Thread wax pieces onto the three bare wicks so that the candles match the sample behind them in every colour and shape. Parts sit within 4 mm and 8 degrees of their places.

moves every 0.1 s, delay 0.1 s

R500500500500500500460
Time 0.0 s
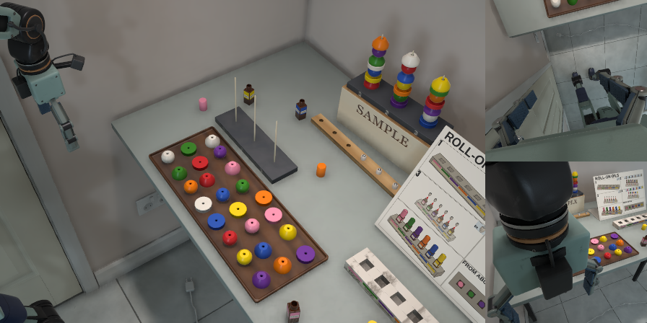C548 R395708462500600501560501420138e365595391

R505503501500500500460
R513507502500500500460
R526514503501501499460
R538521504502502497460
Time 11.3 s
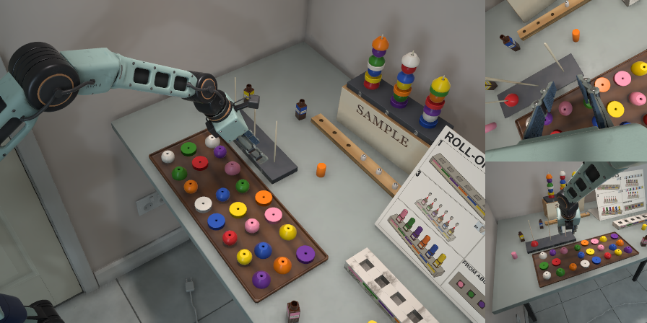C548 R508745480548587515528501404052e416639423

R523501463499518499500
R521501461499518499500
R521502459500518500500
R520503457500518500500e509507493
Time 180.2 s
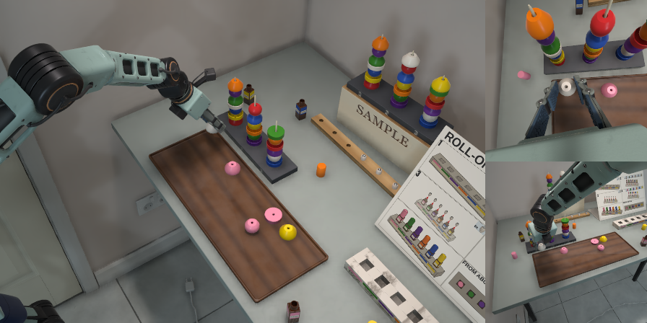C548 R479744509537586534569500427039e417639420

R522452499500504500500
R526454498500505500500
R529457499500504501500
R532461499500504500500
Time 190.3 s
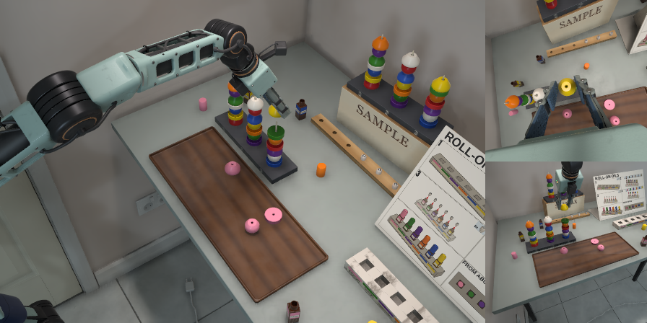C548 R519712487542587527554500416041e427642408

R501513500
R500516500
R500514499
R500511499
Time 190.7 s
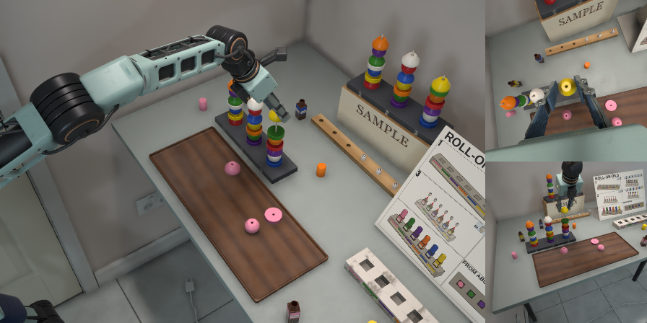C548 R519717487542587527554500416041e427644408

R500509500
R500509500e503505499
R500512500e503506499
R500515500e503506500
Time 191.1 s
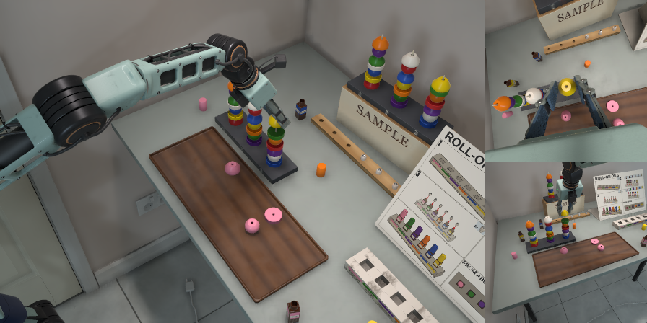C548 R519721487542587527554500416041e428645408

R499516500e504505501
R499513500
R500508500500500500521
R500503500
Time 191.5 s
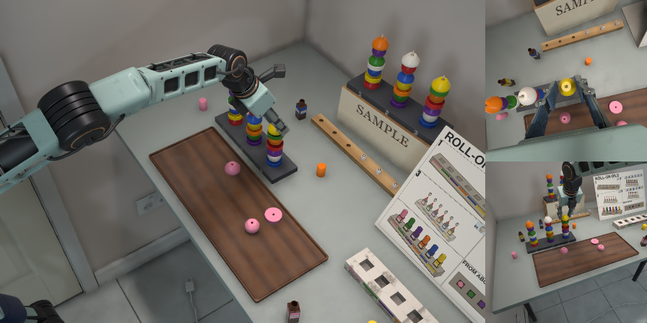C548 R519728487542587527554500416041e429647407

hold
hold
hold
hold
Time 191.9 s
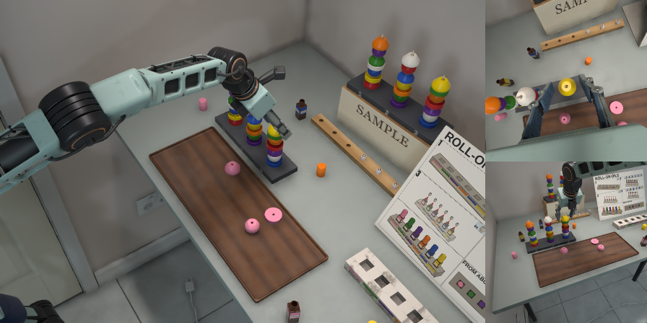C548 R519728487542587527554500416062e430648408

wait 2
R500493500
R499484500
R497473499
R493465496
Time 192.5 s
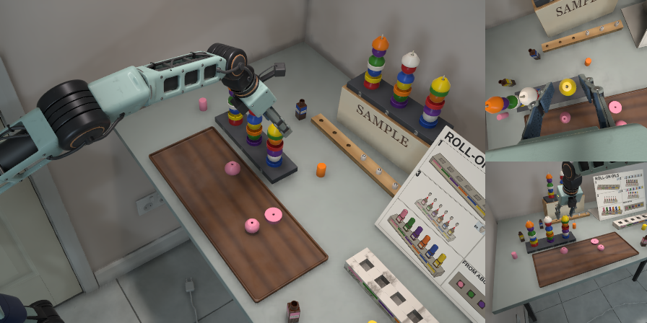C548 R519725487542587527554500416062e429646407

R486461490
R480463486
R478466485
R480470487
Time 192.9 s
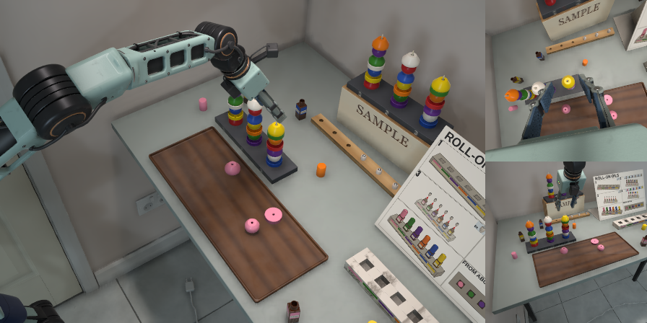C548 R513709483542586527554500416062e424634402

R484476490
R487482493
R492488494
R495493496
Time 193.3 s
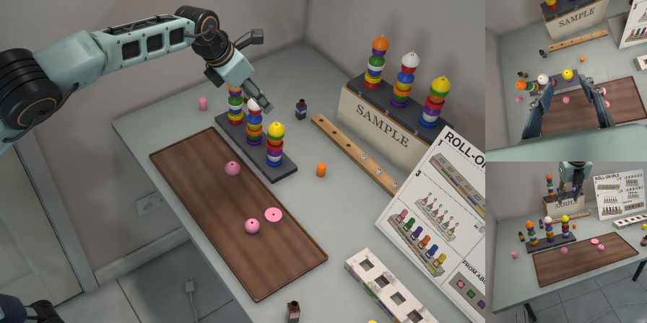C548 R506698479542586527554500416062e417623396

R498497499
hold
R500500500
hold
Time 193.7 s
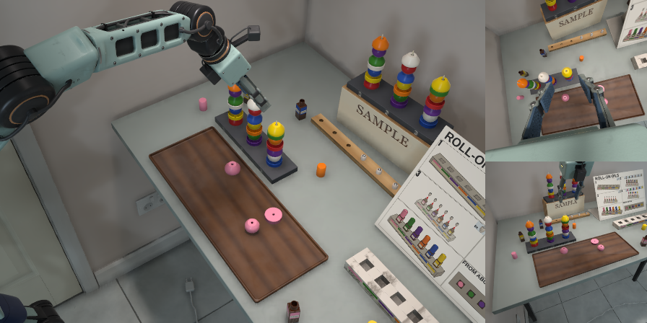C548 R504696478542587527554500416062e416622395

hold
hold
hold
hold
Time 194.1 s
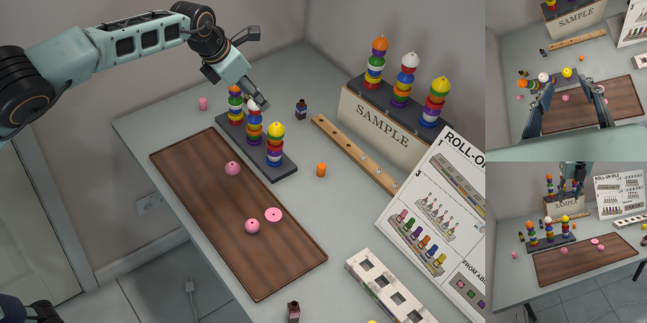C548 R504696478542587527554500416062e416622395

hold
hold
hold
hold
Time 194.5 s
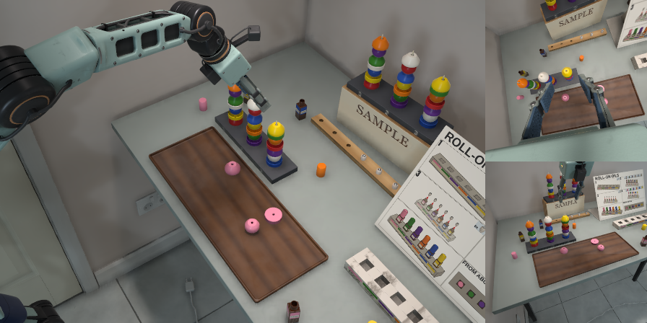C548 R504696478542587527554500416062e416622395

done
